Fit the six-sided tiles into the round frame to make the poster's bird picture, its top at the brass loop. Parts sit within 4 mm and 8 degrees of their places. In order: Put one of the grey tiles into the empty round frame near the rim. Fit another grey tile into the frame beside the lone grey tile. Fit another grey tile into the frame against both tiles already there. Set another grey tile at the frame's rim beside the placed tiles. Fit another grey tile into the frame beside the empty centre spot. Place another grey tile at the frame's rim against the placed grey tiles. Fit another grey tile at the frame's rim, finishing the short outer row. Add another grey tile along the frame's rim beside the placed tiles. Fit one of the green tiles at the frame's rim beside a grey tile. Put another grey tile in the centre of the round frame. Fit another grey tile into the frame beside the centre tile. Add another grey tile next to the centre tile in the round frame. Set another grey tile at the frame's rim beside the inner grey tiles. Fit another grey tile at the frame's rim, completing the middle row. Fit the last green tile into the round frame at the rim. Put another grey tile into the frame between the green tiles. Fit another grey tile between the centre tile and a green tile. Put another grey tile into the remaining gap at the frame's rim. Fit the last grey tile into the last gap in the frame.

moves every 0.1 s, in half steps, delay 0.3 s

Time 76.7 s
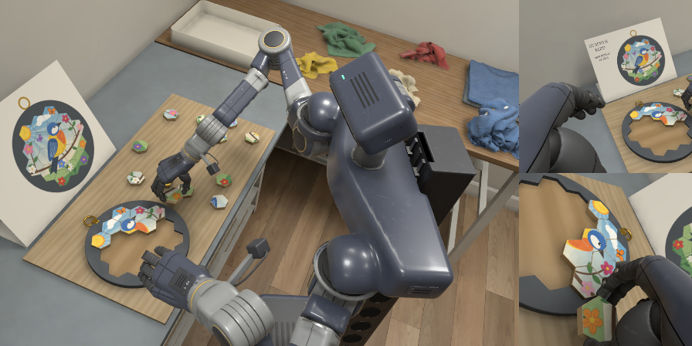C547 R465759462501600500414501449044t515515624i524575626m506574626r490541558l478541552e527674534 L485681359501587550590521461096t515512623i521394624m504394625r487393622l472396602e529712297

R498512450500442500500
R499514461498456501500
R500512476498470501500
R502506489
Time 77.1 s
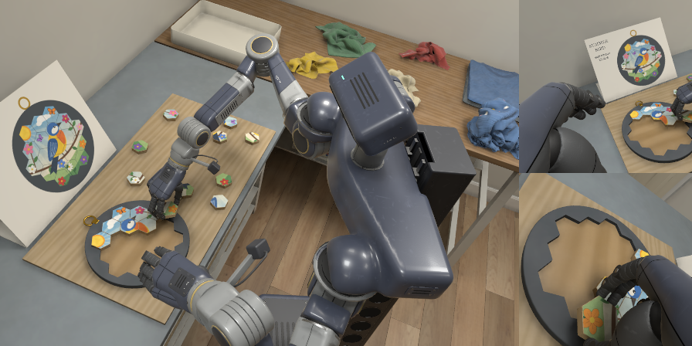C547 R464760450501600501447501415044t515515624i524575626m506574626r490541558l478541552e518684531 L485681359501587550590521461096t515512623i521394624m504394625r487393622l472396602e529712297

hold
hold
hold
hold
